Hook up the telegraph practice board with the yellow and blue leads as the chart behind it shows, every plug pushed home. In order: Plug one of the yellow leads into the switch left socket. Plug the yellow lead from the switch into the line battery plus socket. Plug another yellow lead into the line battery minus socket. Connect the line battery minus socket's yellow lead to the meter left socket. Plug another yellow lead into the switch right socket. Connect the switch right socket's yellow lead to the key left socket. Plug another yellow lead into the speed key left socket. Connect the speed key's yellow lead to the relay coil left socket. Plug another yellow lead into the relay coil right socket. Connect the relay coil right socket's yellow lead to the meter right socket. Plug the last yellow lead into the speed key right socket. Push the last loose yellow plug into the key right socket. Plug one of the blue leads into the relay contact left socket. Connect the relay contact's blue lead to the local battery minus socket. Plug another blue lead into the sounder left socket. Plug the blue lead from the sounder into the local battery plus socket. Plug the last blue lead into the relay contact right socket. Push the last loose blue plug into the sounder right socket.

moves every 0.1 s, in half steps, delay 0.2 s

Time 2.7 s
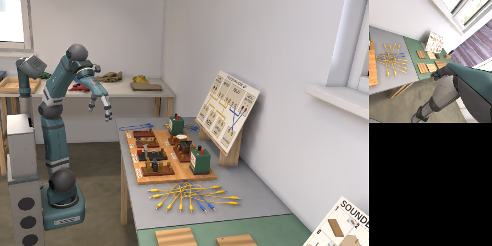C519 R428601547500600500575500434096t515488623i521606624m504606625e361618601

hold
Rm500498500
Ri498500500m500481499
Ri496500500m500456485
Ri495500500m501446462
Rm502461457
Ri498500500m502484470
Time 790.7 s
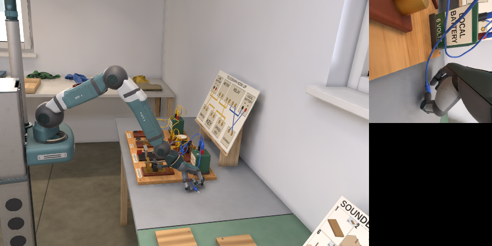C519 R528689567535579450584498555011t518529607i518566607m506543574e437573579

hold
hold
R500500500t501504500i500496500
R500498500
Ri500496500
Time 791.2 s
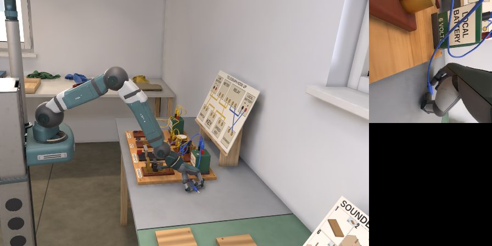C519 R528690567535579450584498555011t517529606i518566607m506543574e438574579

Rt500502500i500496500
Ri501495500
Rt500498500i501495500
Rt500496500i500495500
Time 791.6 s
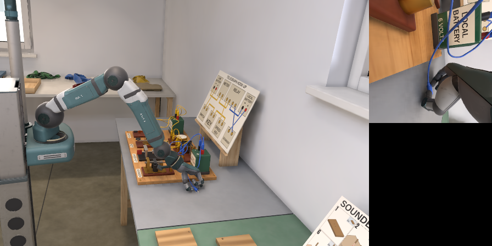C519 R528690567535579450584498555004t518533606i518560608m506543574e438573579

Rt500503498i500497498m500500499
Rt501510496i501494496m500500497
Rt501509497m500500497
Ri501494497m500500497
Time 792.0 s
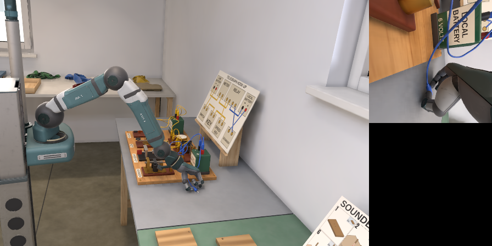C519 R528690567535579450584498555003t517532606i519556607m506543573e438573579

Rm500500497
Rm500500497
Rt501508496i502492496m500500497
R500498500t501510495i502491495m500500497
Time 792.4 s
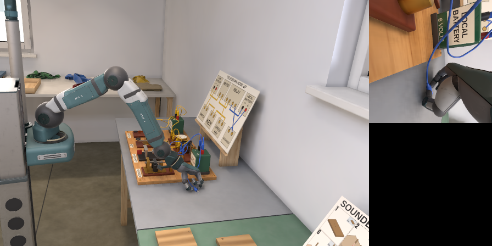C519 R528690567535579450584498555002t518534606i519557607m506544569e438573579

R500494500i502490495m500500497
R500486500t501512494i501489494m500500497
R500476500m500500497
R500468500t501513493i502488493m500501498
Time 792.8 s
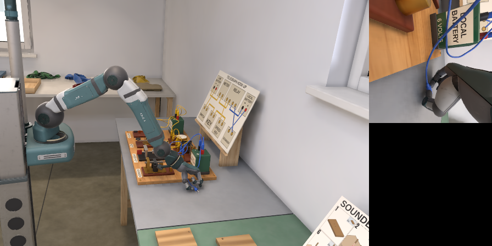C519 R528689567535579450584498555001t518534606i520557608m506544566e437573579

R500464500
R500464500t501514492i502487492m500501499
R500470500
R500480500t503514493
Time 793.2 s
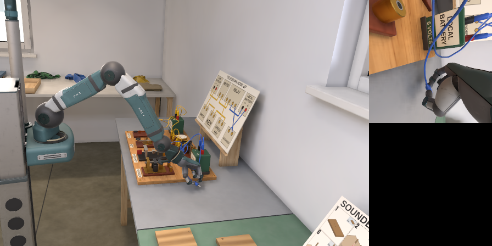C519 R528682567535579450584498555001t517535606i522556608m506545563e434569579

Ri501486491
Rt503515492
Ri502485490
Rt503516491
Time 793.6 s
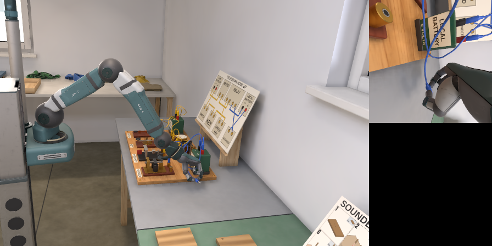C519 R528678567535579450584498555002t517534607i519557608m506545562e432566579

R498492501
R496474505500498500500t503517490
R491450509502500499500i503484489
R486430512508506498500
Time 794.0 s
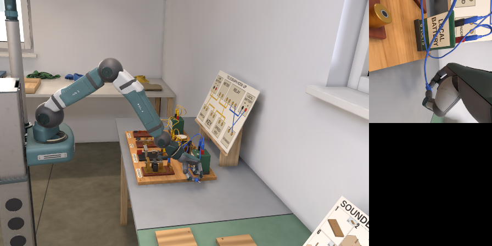C519 R528677567535579450584498555002t517534607i519557608m506545562e432566579

R484416516517512498500t503518489
R480412518527520495500
R478416519535526493500
R480426518539528492500i504483488
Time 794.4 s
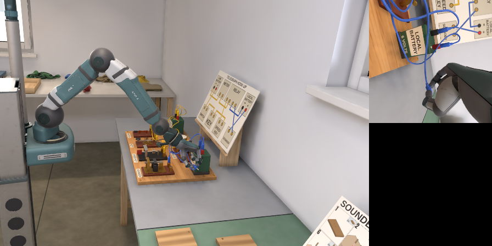C519 R525661570534583456587491549002t517534607i519557608m506545562e423556581

R480440518539528492500t504519488
R482450517539528492500
R481458515541528491500i504482488
R480468513541528491500
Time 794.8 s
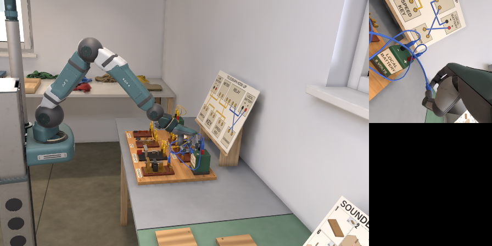C519 R520646575532591474593475525002t518534607i518556608m506545562e412547582

R483476514541528491500
R483482514544528492500
R480488513544528492500
R480494513543526490500
